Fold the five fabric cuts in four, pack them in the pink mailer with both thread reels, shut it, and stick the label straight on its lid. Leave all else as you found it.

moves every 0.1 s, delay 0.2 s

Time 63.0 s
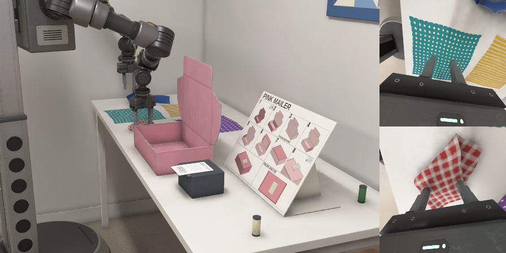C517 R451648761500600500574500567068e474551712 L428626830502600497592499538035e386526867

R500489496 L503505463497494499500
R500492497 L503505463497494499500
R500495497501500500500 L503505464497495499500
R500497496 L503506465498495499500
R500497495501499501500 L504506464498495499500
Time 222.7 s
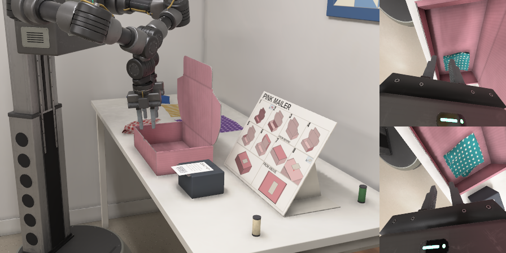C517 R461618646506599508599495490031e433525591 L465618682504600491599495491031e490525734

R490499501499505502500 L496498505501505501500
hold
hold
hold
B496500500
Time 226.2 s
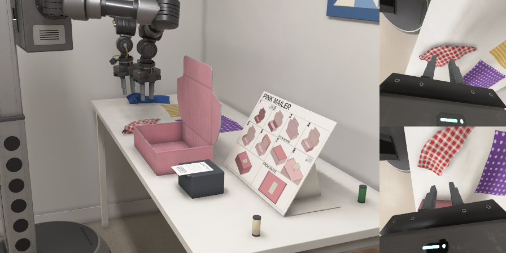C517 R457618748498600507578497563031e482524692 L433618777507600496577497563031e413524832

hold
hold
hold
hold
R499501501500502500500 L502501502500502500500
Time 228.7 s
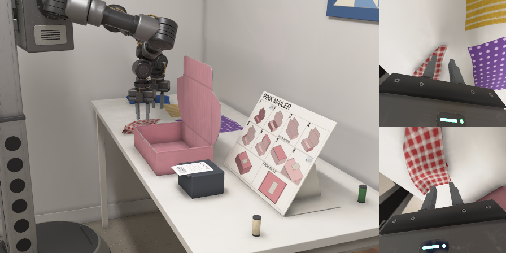C517 R452640748500600500598500479031e477543700 L465640796500600500598500479031e416538813

hold
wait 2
R500503500 L499503501
R500506499 L499506501
R499511499 L499512501500501500500e496514495
R499515498500501500500 L499516501
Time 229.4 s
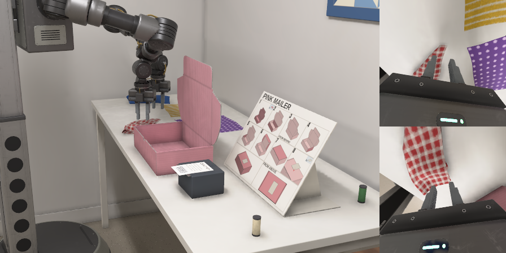C517 R452641747500600500598500479031e477544700 L465641796500600500598500479031e415539813

R499519498 L498519501500501500500
R500519497500501500500 L498519502501501499500
R500518498501501500500 L498518502
R500517497501501500500 L499517502500501500500
R499514498500501500500 L499514500500501500500
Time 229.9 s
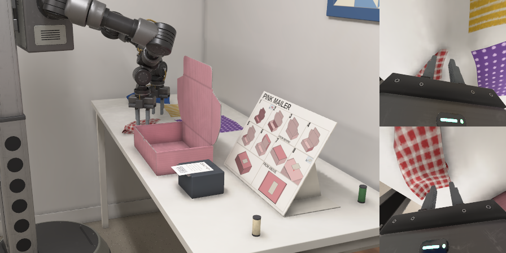C517 R452650746500600500597500478031e475550699 L464650797500600500597500477031e413547808

R500509499500501500500 L499510500
R500504500
hold
hold
R499500500
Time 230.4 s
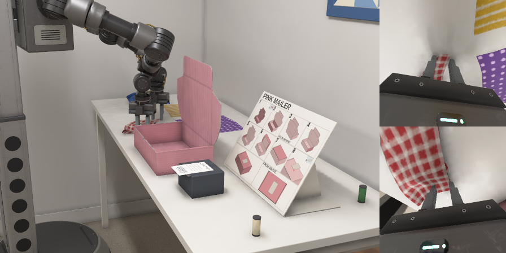C517 R452654746500600500597500476031e474553698 L464655797500600500597500476031e412551804

R499501500 L500501500
R500502500 L500502500
R500502500 L500503500
R500502500 L500502500
R500503500 L499503500
R500503500
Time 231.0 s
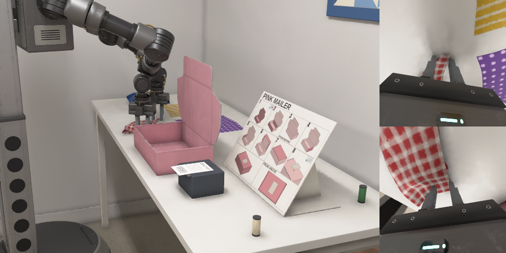C517 R452655746500600500597500476031e474553698 L464655797500600500597500476031e412552803

R500503500
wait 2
R500503500500500500495 L500503500500500500495
hold
R500502500
R501502500500500500495 L500502500500500500495
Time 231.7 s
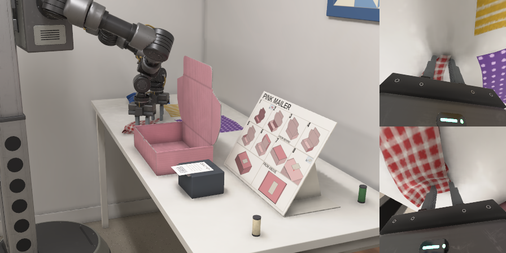C517 R452655746500600500597500476026e474554698 L464655797500600501597500476026e412552803

hold
R501502499500500500495 L501503501500500500495
hold
R500503499499500500495 L500503500500500500495
hold
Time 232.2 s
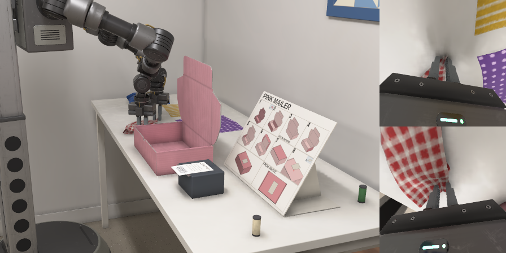C517 R452655746500600501597500476012e474554698 L464655797500600501597500476011e412552802

R501502500500500500497 L500502500500500500497
hold
R501502499500500500497 L500503501500500500497
hold
R500503500499500500497
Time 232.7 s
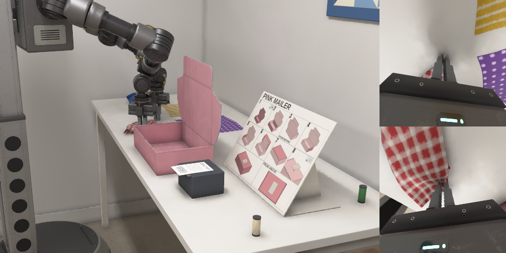C517 R452655746500600501597500476002e474554698 L464655797500600500597500476002e412552802

hold
R500502500500500500500
R500502500500500500504
hold
L500502501
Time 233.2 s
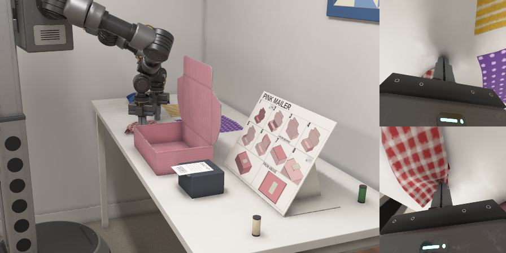C517 R452655746500600500597500476002e474554698 L464655797500600500597500476002e412552802

R501503500
hold
L500503501
R500502499
hold
hold
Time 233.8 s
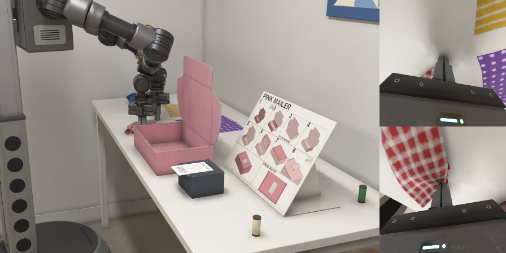C517 R452655746500600500597500476002e473554698 L464655797500600500597500476002e412552802

R501503500
hold
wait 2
R500499500 L499499501
R499495501 L498495502
R498487503 L497487503
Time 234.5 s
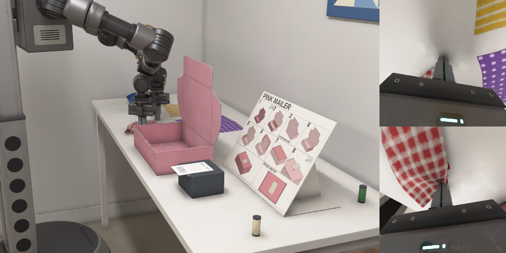C517 R452655746500600500597500476002e474554698 L464655797500600500597500476002e412552803

R497480504 L496481502
R496477503 L496477502
R496477503 L496477502
R496478503 L496476502
R497479503 L496478502499501500500
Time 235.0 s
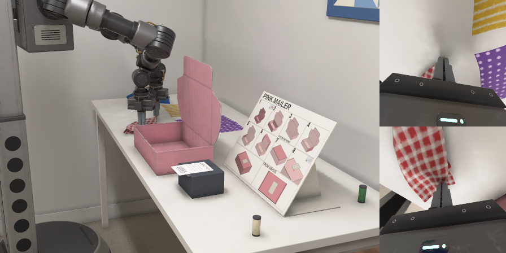C517 R450646747500600500597500476002e475549699 L462646798500600501597500476002e414543815

R497483503 L497483502
R497488502 L497489502500500500500
L498494500
R500498500
R500500500
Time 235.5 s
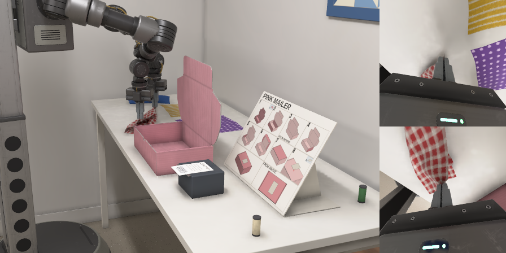C517 R449639749500600500597500476002e477545701 L461638799501600500597499476002e414537822

hold
hold
hold
hold
hold
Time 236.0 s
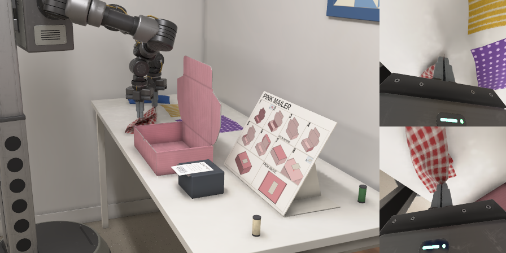C517 R449638749500600500597500476002e477545701 L461638799500600500597500476002e414537822

hold
R500499500 L499499501
R500496500500499500500 L499496501
R500492501 L499492502500499500500
R500489502500499500500e503488504 L499489502
R500485502500499500500e504480508 L499485502500498500500
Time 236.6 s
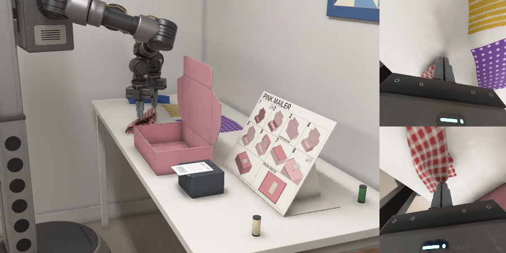C517 R449637749500600500597500477002e477544701 L461637799500600500597500476002e414536823

R500481503499498500500e505475510 L498481503
R501477504500498500500e504476508 L497478505499498500500
R502475505500497500500e504476506 L497475506499497500500
R503474506500496499500e503474508 L496474506500496500500
R503475506499496499500e502470512 L496474507500496499500
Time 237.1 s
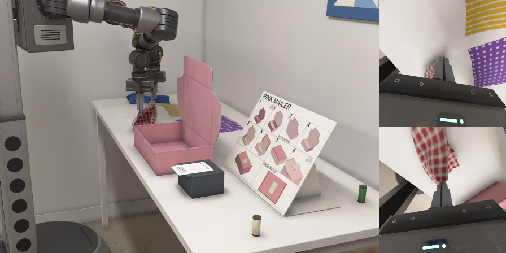C517 R450626751501600500598500481002e479533704 L460626801501600500598499481002e413530829

R504475506499496499500e501471511 L496475507500496499500
R504475506500495499500e501476505 L496476508499495499500
R504475508500495499500e500477506 L496476509500495499500
R505477508500495499500e500474508 L496477509500495499500
R506478508500494499500e498470508 L496478509500494499500
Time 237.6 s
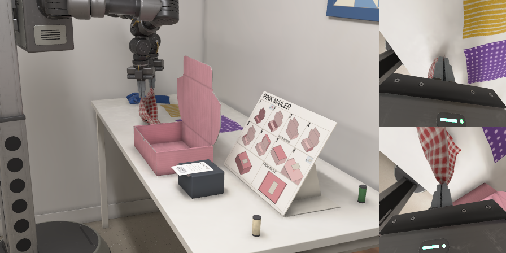C517 R452614754503600500599497488002e480519708 L458614805503600500599497488002e411521838

R508478509500494498500e497472508 L497478510499494499500
R510479510499493498500e498485506 L498479511500493499500e494480512
R512480512500492498500e497482505 L499479513500493498500e494475511
R516480513500491498500 L501480514500492498500e493478512
R519480515500491497500 L502481514500491497500e492486513
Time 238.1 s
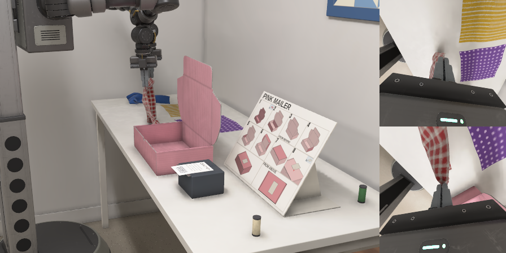C517 R456604759505600500600495499002e479508711 L457604810506600500600494499002e408512844

R520481516500491496500 L502481516500490497500e492488512
R521482517501490496500 L503482516500490497500
R520485516501491497500 L503484515500491497500
R519486515501492497500 L504487512501492498500
R515490512500493497500 L503490510501493498500
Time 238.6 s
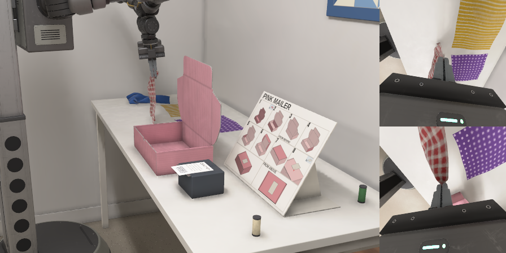C517 R466595766510599502598490515002e477499714 L458595818511599501598489515002e404506850

R512492510500494498500 L502492508501494498500
R508495507500496499500 L501494506500496499500
R505496505501498499500 L501496503500497499500e499493500
hold
hold
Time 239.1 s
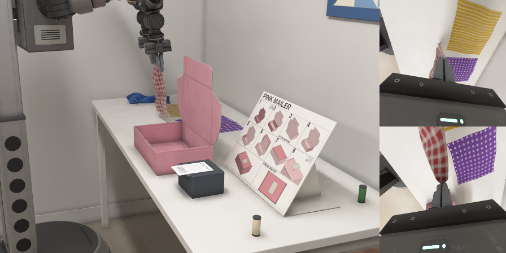C517 R472591771513599503596487523002e476497716 L459591821513599503596487524002e402503852

R500500499500499500500 L500500500
hold
hold
hold
hold
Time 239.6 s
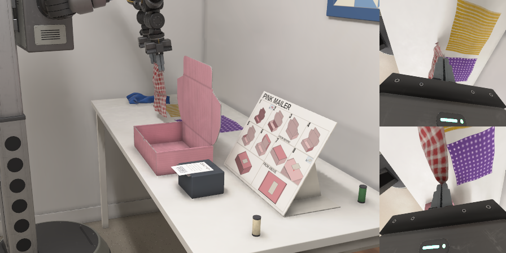C517 R472591771513599504596486524002e476497715 L459591822513599503596486524002e402503851

hold
hold
hold
hold
hold
hold
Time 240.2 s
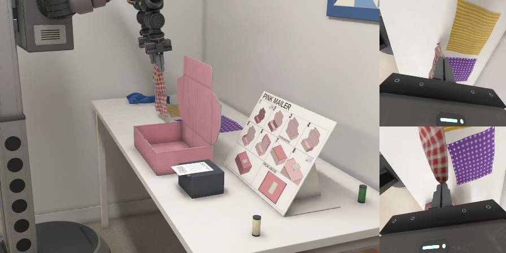C517 R472591771513599504596486524002e476497715 L459591822513599503596486524002e402503852

hold
hold
R499500500 L498500499
R497500499 L496500499
R494500498 L493500498
R491500497500499500500 L490500497500499500500
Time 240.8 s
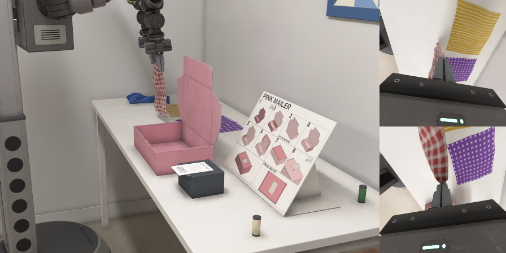C517 R472591771513599504596486524002e476497715 L459591821513599503596486524002e402503852

R488500497499498500500 L485500496500498501500
R485500496499498501500 L481500495500497501500
R482500495500497501500 L477500493499497501500e494492506
R480500494500497501500 L474500492499497501500e494488505
R477500493500497501500 L471500491500497501500e493491507
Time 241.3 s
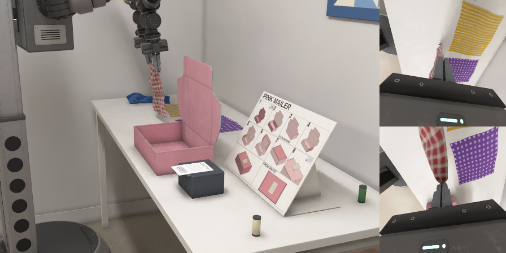C517 R466591770513599503596487526002e476497716 L452591819513599504595487527002e400502855

R474501493499496502500 L469500491500497502500e494496507
R473501492499496502500 L467501491499497502500e494500507
R473501492499497502500 L467501490499497502500e495500506
R473502492499498502500 L468502490499497502500e496499504
R472502491499498502500 L469502489499497503500e497497503
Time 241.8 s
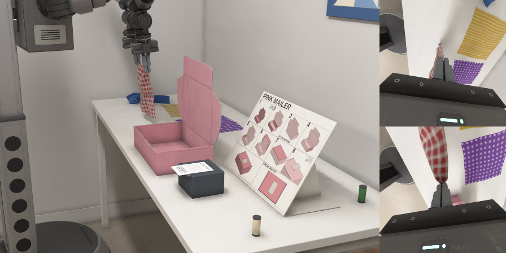C517 R454591766510599503594489532002e475497717 L437591815510599503594489532002e397499858

R472502490499498502500 L470502489e498490500
R472501490499498503500 L469502489499499503500e499490499
R471502490499498503500 L468501490499499503500e500493497
R468502490499499503500 L467502489499499503500
R467502489498499503500 L466502489499499503500
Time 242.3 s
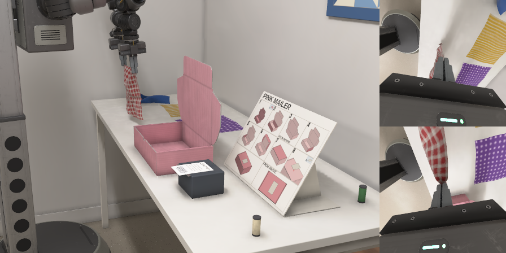C517 R440592761507600502593493535002e474497722 L421592810507600502593493535002e396496858

R466502488498499504500e493501515 L465503488498499504500
R466504488498499504500 L465503488498499504500
R467504488498499504500 L466504488498500504500
R469505489498500504500 L469505489499500505500
R473505491499500504500 L473506490499500505500
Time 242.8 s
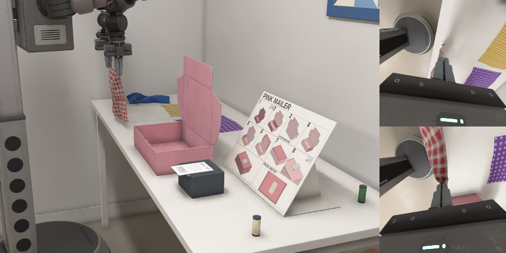C517 R424594756501600500593499537002e470499730 L404594804501600500593499537002e397498858

R479507493499500504500 L479506492499500504500
R484508495499500504500 L484508494498500503500
R489513496499500503500 L488513496499500503500
R492517497499499502500 L492518497499500503500
R495521498499499502500 L495520498
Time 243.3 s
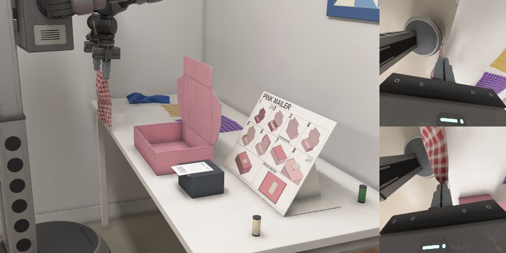C517 R412598752494600498593506537002e468505735 L392598800495600498593506537002e399503856

R497521499 L497521499499500501500
R498518499 L497518500e501517499
R499515499500500501500 L498515499500499501500e502511499
R499510500 L499510499500500501500e501509500
R500506499 L500506499e500508500
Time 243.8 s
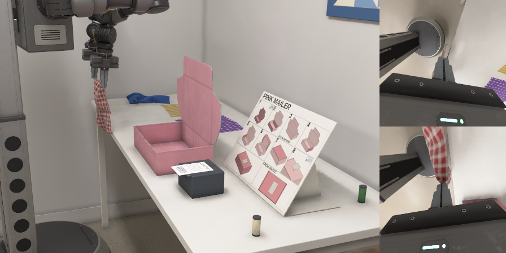C517 R410607752492600497592508538002e468515735 L391607799492600497592508537002e400512856

R500503500 Le499504502
L500501501
hold
hold
hold
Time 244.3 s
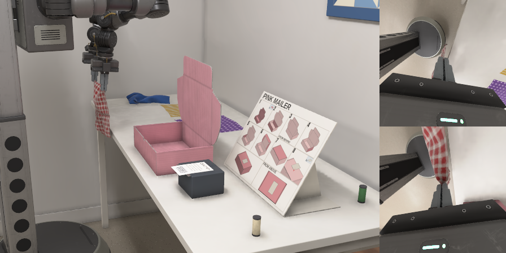C517 R410609751492600497592509537002e468517735 L391609799492600497593509537002e400514856

hold
hold
L500500499
hold
hold
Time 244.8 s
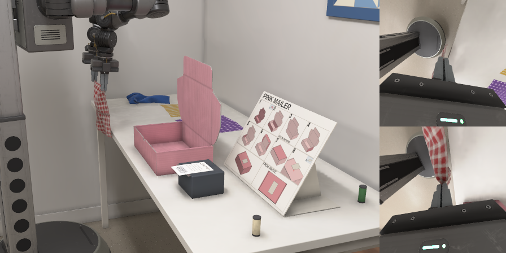C517 R410609751492600497592509537002e468517735 L391609799492600497593509537002e400514856

hold
L500499500
hold
L501500500
R501500500 L501501500500499500500
R502501500 L502501501
R503501501 L503502501
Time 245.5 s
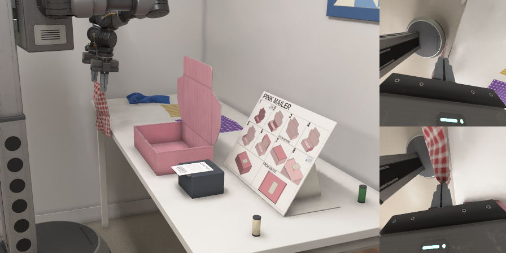C517 R410609751492600497592509537002e469517735 L391609799492600497593509537002e400514856

R504502501 L504502501
R505503502500500499500 L505503502
R506504502 L507504503500500499500
R507504502500501499500 L508505503
R509505503 L509505503
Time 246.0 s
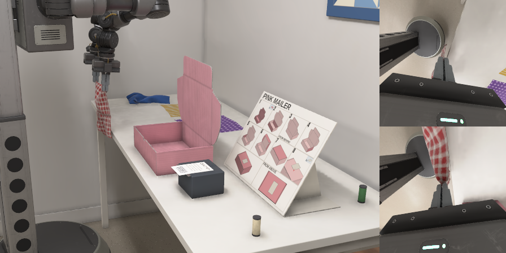C517 R412610752492600497592508537002e469518734 L393610800492600497592509538002e399515857

R510505503 L511505504
R511506503500501500500 L512506504500501499500
R511507503501501499500 L513506504
R512507504501502499500 L515507505501502499500e501499500
R513507504501502499500 L516507506501502499500
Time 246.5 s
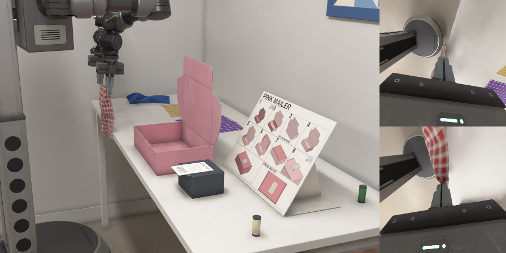C517 R417613754493600497593507536002e471520730 L399613802493600497593508537002e398517858

R514508504500502499500e503502494 L517508506501502499500
R514508504500502499500e502502495 L517508506500502499500
R514508505501502499500e502503494 L518508506500502498500
R514508505501502499500 L518508506500502498500
R514508505501503498500 L519509506501503498500
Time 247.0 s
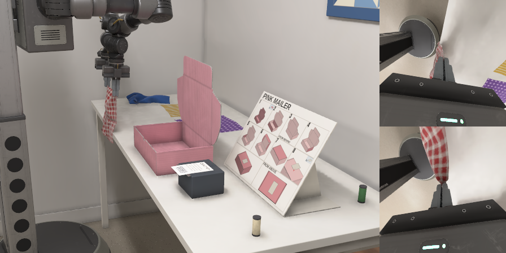C517 R424617756495600498594506533002e473521727 L406617805494600498594506533002e399518858

R514508504501503498500 L520508506501503498500
R515508504501504498500 L521508506501503498500
R514508504500504499500 L520508506500504498500
R514508504500504499500 L520508506500504498500
R513508503500504498500 L520508506500504498500
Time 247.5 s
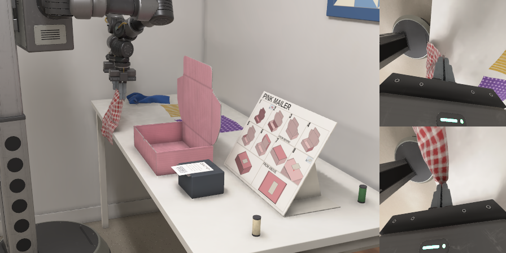C517 R431621758497600499596503528002e474524724 L416621808497600499596503529002e399520857

R513508503501505498500 L521507505501505499500
R512507503501505498500 L521507505501505499500
R512506503500505499500 L521506505500505499500
R511506503500505499500 L521506505500505499500
R510505503500506500500 L521505505500506499500
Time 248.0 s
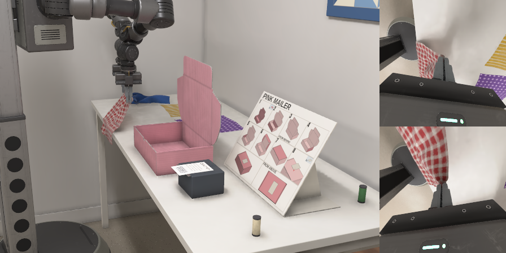C517 R437625760500600500598500520002e475526722 L427625810499600500598501521002e401523854

R510505502500507500500 L521505504500507499500
R509504502500507500500 L522504503500507499500e508500489
R508505501500508500500 L523504502500508500500e509497486
R508504501500508500500 L523503502500508500500e510499485
R508504501500509500500 L523504502500509500500
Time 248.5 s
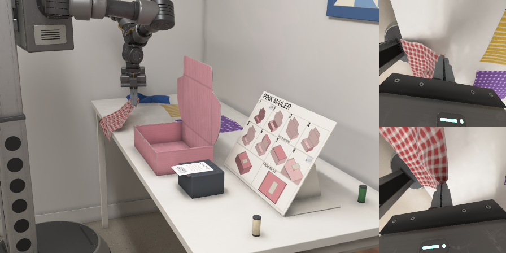C517 R443628761500600500600500508002e475528720 L439628813500600499600500508002e404523849

R507504500501509500500 L523504501500509499500
R507503500501510500500 L524503500500509499500
R506503500500510500500e501499498 L523503499501509499500
R505503500500509500500 L522503498501510500500
R505502500500509500500 L522502498500510500500
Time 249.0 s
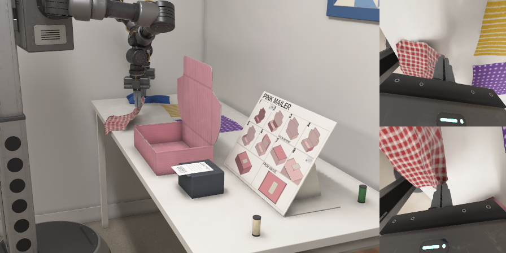C517 R446630761500600500600500491002e476529718 L450630813500600500600500493002e409524841

R505502500500509500500 L521502498500509500500
R504502500500509500500 L521502497500509499500
R504503499500509500500 L519502496500508499500e507510482
R504502498500508500500 L517502495500508500500e505511481
R503502498500507500500 L516502495500507500500e505511480
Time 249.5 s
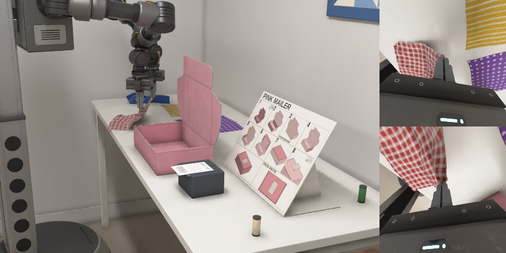C517 R448631761500600500597500478002e476530717 L460631812500600500598500478002e413527831

R503501499500507500500 L514502495500507500500e505510480
R502501499500506500500 L513501495500506499500e505509483
R502501499500505500500 L511501495501505499500e503508484
R501501499500505499500 L510501496501505500500
R501500499500505499500 L508501496500504500500
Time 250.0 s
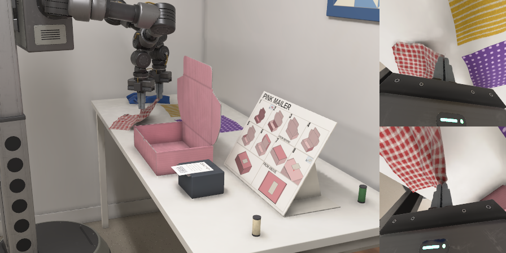C517 R450632760500600500594500466002e476531715 L467632809500600499594500467002e415532822

R501500499500504500500 L507500497500504500500
L505500497
R500500499500502500500 L505500497500502499500
R500500499 L503500498500502499500
R500500499500501500500 L502500500
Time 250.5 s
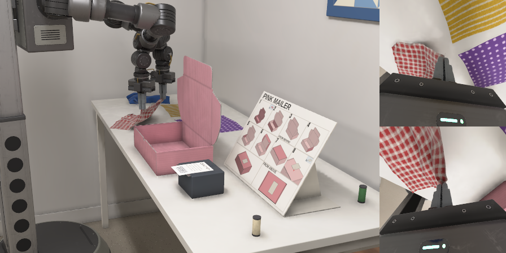C517 R451632760500600500592500460002e477532714 L471632807500600500592500461002e416534815

hold
hold
hold
L499500500
R499500500 L498500500
R497500500 L496500501
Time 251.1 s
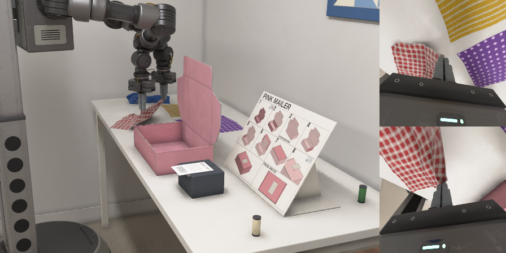C517 R451632759500600500591500459002e477532714 L472632807501600500592499460002e416534815

R496500500499499499500 L494500502500499501500
R495500501499498499500 L491501502500498500500
R493501501499497499500 L489501501
R492501501 L487501502499497499500e494500525
R491501501500497499500 L486501502499497499500
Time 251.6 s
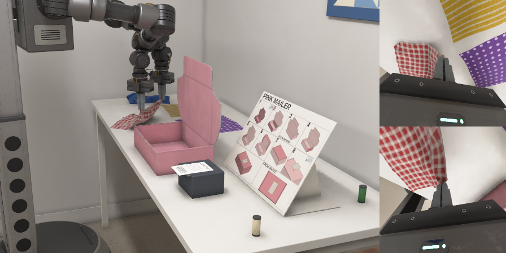C517 R448632760501600499592498462002e476532716 L468633808501600500592499462002e415532820

R490502501500497499500 L484501502499497499500
R488503502500496499500 L482502502499497499500
R488503502499497498500 L482502502499496498500
R488503502499497498500 L482503503
R488503502499497498500 L482503503499497498500
